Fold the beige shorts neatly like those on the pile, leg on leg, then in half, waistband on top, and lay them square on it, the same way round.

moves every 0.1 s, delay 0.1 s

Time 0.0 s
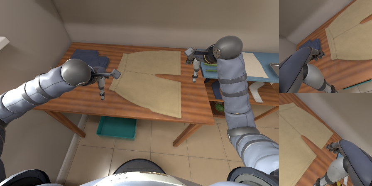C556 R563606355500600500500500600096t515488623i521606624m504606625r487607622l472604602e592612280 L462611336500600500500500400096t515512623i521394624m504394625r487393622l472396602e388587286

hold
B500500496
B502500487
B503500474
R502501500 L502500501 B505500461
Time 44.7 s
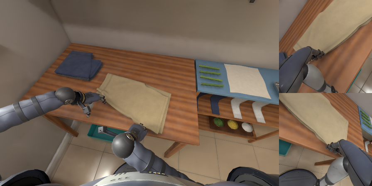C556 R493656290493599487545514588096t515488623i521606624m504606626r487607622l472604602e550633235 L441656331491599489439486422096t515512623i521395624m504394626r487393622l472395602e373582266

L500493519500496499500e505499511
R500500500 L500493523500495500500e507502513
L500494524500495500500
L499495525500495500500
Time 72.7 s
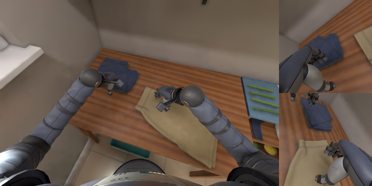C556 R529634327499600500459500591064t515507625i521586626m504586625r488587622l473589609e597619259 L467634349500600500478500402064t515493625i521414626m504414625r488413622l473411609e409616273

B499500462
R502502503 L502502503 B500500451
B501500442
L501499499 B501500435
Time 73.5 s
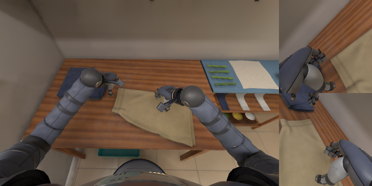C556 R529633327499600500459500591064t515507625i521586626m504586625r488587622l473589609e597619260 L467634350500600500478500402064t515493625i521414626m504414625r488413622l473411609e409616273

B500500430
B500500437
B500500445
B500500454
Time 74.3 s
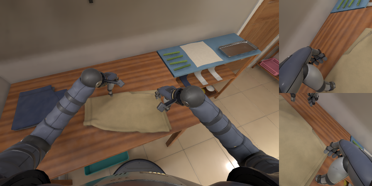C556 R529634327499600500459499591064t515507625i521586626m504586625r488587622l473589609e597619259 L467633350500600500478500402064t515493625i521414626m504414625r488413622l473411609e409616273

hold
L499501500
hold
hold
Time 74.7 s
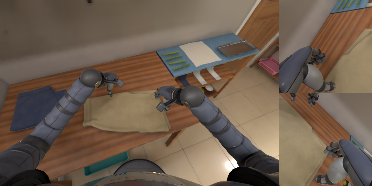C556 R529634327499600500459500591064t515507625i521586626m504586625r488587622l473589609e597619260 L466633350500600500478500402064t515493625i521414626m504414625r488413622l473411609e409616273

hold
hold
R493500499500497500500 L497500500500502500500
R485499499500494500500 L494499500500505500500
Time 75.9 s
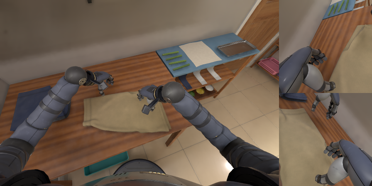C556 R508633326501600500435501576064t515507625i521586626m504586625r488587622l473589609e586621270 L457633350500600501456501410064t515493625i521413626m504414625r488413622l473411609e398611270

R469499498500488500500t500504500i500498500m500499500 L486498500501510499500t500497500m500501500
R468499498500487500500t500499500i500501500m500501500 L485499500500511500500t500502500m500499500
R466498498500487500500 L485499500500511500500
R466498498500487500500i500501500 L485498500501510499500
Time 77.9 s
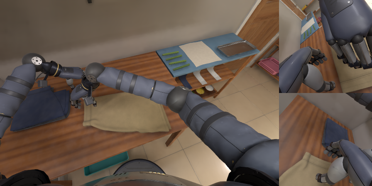C556 R435630322503600501400503491060t515510625i521585625m504585625r488586622l473588609e534589306 L426630350505600502405505468062t515492625i521414626m504415625r488414622l473412609e383596269

R481499499500493500500e480481502 L492499500500506500500
R484499498500494500500e483483501 L493499500500505500500
R491499499 L496500500500503500500
L499500500
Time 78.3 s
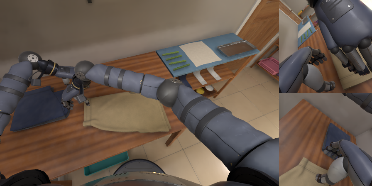C556 R429630322503600501402503482061t515509625i521586625m504585625r488586622l473588609e527583307 L423630350506600501403506475062t515492625i521414626m504415625r488414622l473412609e383595271

hold
hold
hold
R500504500e501504500 L500504500e500504500
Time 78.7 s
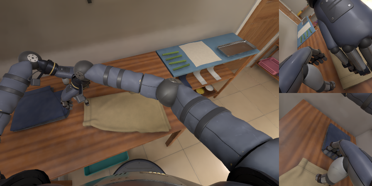C556 R428630322503600501402503483061t515509625i521586625m504585625r488586622l473588609e526583307 L422630350505600501403506476062t515492625i521414626m504415625r488414622l473412609e383595271

R500511500e501511500 L500511500e500511500
R501518500e500518500 L500518500e500518500
R500523500e500522499 L500523500e501521500
R500524500e500522499 L500525500e501522500
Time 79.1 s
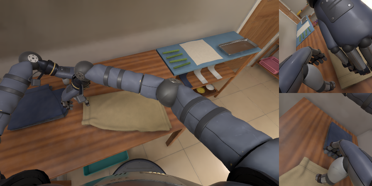C556 R429631322503600501402503483061t515509625i521586625m504585625r488586622l473588609e526583307 L422631350505600501403506476062t515492625i521414626m504415625r488414622l473412609e383595271

R500523500e500521500 L501523500e500521500
R500522500e500521500 L501521499e500521500
R500519500e500521500 L500519500e500520500
R500519500e500520500 L500519500e500520500
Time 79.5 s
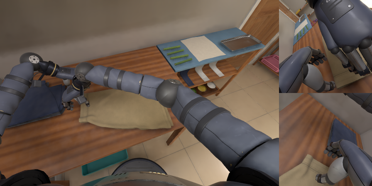C556 R429631322503600501402503483061t515509625i521586625m504585625r488586622l473588609e526584307 L423631350505600501403506475062t515492625i521414626m504415625r488414622l473412609e383595271

R500520500e500520500 L500520500e500520500
R501520500e501520500 L500520500e500520500
R501517500e501519501 L500518500e500519500
R500512500e501516502 L501512500e499517501
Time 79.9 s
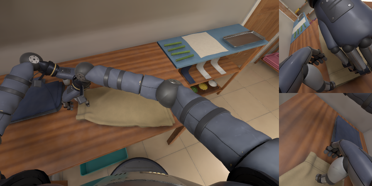C556 R429631322503600501402503483061t515509625i521586625m504585625r488586622l473588609e526583307 L422631350505600501403506475062t515492625i521414626m504415625r488414622l473412609e383594271

hold
L500500499
hold
hold
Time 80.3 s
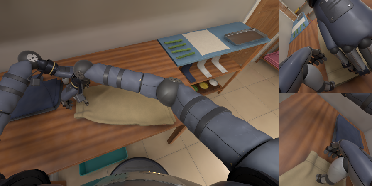C556 R429629322503600501402503483061t515509625i521586625m504585625r488586622l473588609e526583307 L423629350505600501403506475062t515492625i521414626m504415625r488414622l473412609e383595271

hold
R501504500 L500504500
R501507500e501499501 L501507500
R501509500e501498502 L501508500
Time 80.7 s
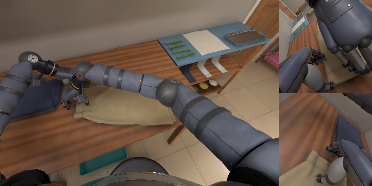C556 R429631322503600501402503483061t515509625i521586625m504585625r488586622l473588609e527583307 L423631350505600501403506475062t515492625i521414626m504415625r488414622l473412609e383595271

R501509501e501498501 L501510499
R501511501499500501500e501501500 L502511499
R501511501 L502511500
R501511500e500499501 L501511500
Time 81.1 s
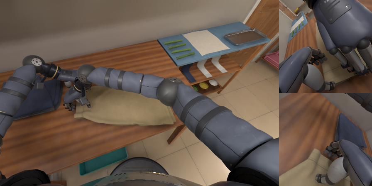C556 R429635322502600500402502483061t515509625i521586625m504585625r488586622l473588609e527582307 L423635350505600501403506476062t515492625i521414626m504415625r488414622l473412609e383596270

R501510500e498497502 L501510500
R501509501 L501509499
R501507500 L501507499
R500504500
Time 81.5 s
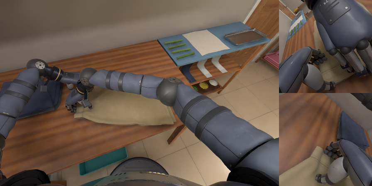C556 R429639322502600500402502483061t515509625i521586625m504585625r488586622l473588609e527582307 L424639350505600501403506475062t515492625i521414626m504415625r488414622l473412609e384598270

L500501500
hold
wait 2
R500501500 L500501500
R500502500 L500502500
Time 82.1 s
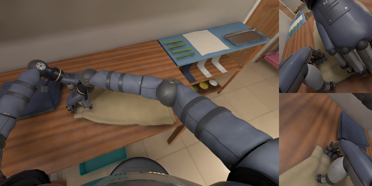C556 R429640323502600500402502483061t515509625i521586625m504585625r488586622l473588609e527583307 L424640350505600501403506475062t515492625i521414626m504415625r488414622l473412609e384598270

L500503500
R501501500m500501500 L501502500
R501502500 L501502500
hold
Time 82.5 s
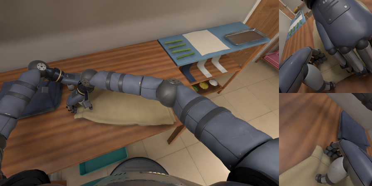C556 R429641323502600500402502483062t515509625i521586625m504585625r488586622l473588609e527584307 L424641350505600501403506475063t515492625i521414626m504415625r488414622l473412609e385599270

R500502500 L500502500
R500502500
R500502500t500499499 L500502500
R500502500 L500503500
R500503500
Rt500499500
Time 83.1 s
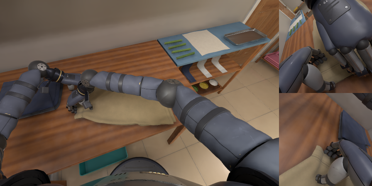C556 R429641323502600500402502483063t515508624i521586625m504586625r488586622l473588609e526584307 L423641350505600502403505475062t515492624i521414626m504415625r488414622l473412609e385599270

Lm500499500
Li500501500
L501503500
hold
Rt500502500i500499500r500497500l500497500 Lt500497500i500502500m500502501r500502500l500502500
R502502501t500508500i500496500m500498500r500494500l500494500 L501504500t500491500i500504500m500502500r500506500l500505500
R503503501t501517499i500492500m500496500 L502504500t501480498i500510499m500505499l500505500
R503503501t502527496i500486499m500492499r500496500 L502503500t502467494i500517498m500509498r500505500l500504500
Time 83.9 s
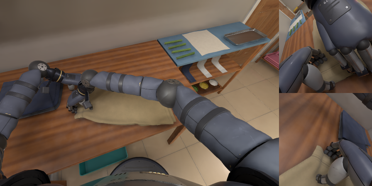C556 R429641323502600500402502483059t515510624i521584625m504585625r488582622l473583609e527584307 L424641350505600502403505475058t515489624i521417626m504416625r488417622l473416609e385599270

R503503501t503535492i500481498m500489499r500496500l500497500 L502503501t503466491i500519497m500512498r500505500l500505500
R502503501t502526494m500490499r500494500l500494500 L502503501t501479494i500515498m500511499r500508500l500508500
R502502500t501513496m500493499r500493500l500493500 L501503500t500494499m500508500r500509500l500509500
R502501500t500499501i500499500m500498500r500496500l500496500 L501503500t499505503i500503500m500503501r500505500l500504500
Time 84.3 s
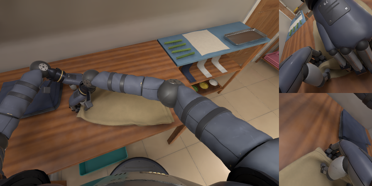C556 R430642323502600500402502483015t516540619i521567624m504573624r488577622l473578609e528584307 L425641350506600502403506476014t518459619i521431624m504427623r488425622l473424609e385599270

R502501500t499487504i500504501m500501501r500499500l499500500 Lt498514504i500498501m500499501r500499500l500499500
R502501500t499480505i500508501m500503501r500502500l500502500 L501504500t498519504i500493502m500496502r500496500l500496500
R503501501i500505501m500500501r500499500l500501500 L501503500i500495502m500498502r500499500l500498500
R504503502t500484503i500504501r500499500l500499500 L502503500499501501500t499511502i500495501m500498502
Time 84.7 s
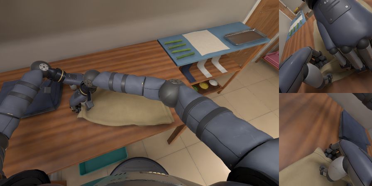C556 R431641323502600500402502483032t515527623i521573625m504574625r488575622l472577609e529584308 L426641351506600502403506475033t516476624i521429625m504427625r488425622l472424609e386599271

R504504503t500493502i500498501m500497501r500497500l500497500 L502504501t499503501i500499500m500502500r500503500l500503500
R504505503t501503501i500498500m500499500r500495500l500495500 L502505501m500502500
R504505503t501513498i500492499m500497499l500495500 L502504500t500495500i500503500r500507500l500507500
R504505503t502524493i500487497m500494498r500495500l500496500 L502504501t501484497i500508499m500503499
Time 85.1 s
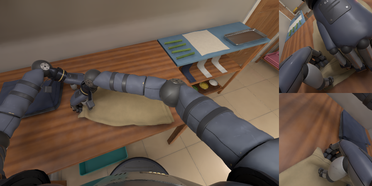C555 R432641323502600500402502482031t515526624i521572626m504573626r488571622l472573609e529584308 L426641351505600501403505476036t515480625i521429625m504429625r488428622l472426609e386599271

R504505502t503530489i500483495m500491497l500497500 L502504501t502473492i500513497m500506498l500505500
R503503501m500492498r500496500l500497500 L502504501t503465486i499518494m500509497r500503500l500503500
R502502501t502514495i499489497m500494499r500496500l500496500 L501504500i499517495m500509498r500503500l500503500
R502503501m500494499r500496499 L500504500t502481492r500503500l500504500
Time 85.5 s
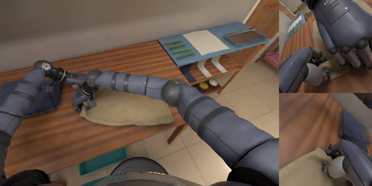C556 R434642324502600500402502483007t516544619i521565624m504567624r488567622l472568609e531585308 L428641351505600501403506476007t517457619i521437624m504435623r488435622l472433609e386600271

R503503501t502515493i499485496m500493498r500496499l500497500 L501504501i500516495r500503500
R504503502t503516492i500484495m501492497r500496499l501497500 Lt501481491i500517494m501508498r500504500l500504500
R504504502t503518491i500483494m501491497r500496500 L501504501t501480490i499518494m501509498r500504500l500503500
R504504501t503520490i499482494l500498500 L501504501t501479490i499518494l500503500
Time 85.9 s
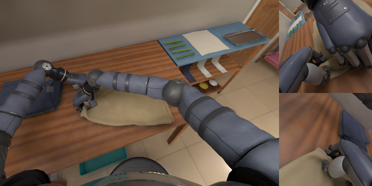C556 R434642324502600500402502483005t516545619i521565625m504566624r488564622l472565609e532585309 L428641351506600501403506476005t519457620i521437624m504437624r488438622l472437609e387600272

R504504501i499481494 L501504501i499519494m500508498r500503500
Rt503521489m500491497l500498500 Lt501478489i499519493m500508497l500502500
R502505501i499480493m500490497r500497499 L500504501t501477488i499520492m500509497r500503500l500502500
Rt503521489r500496499 L500503501i499520492
Ri499480493l500498500 Lt501476488i500521492
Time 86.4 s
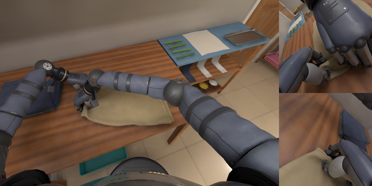C556 R435642324501600500402501483005t516545620i521565625m504565625r487563622l472563609e533585309 L429641351506600501403506476003t519457620i521438625m504439624r488441622l472440609e387600272

Rt504522489m501490497 Lm501509497r500502499l500501500
hold
Lt500475487r500502500l500501500
Ri499479492 Li497521492m500510496r500502500l500501500
Rt504523488m500489496r500497500
Li497522491
Lr500502500l501501500
